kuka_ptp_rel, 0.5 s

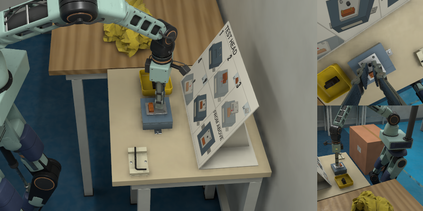R joints 10 56 42 95 -47 49 -125, 532 171 874, 0 0 -100, -5 -100 0, 14. Torso joints 411. Base. Camera 663 -1117 2082, -8 72 -69, 99 13 3

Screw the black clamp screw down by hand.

PTP_REL {A1 2.92, A2 3.39, A3 5.07, A4 -0.42, A5 -5.80, A6 2.98, A7 -29.41}
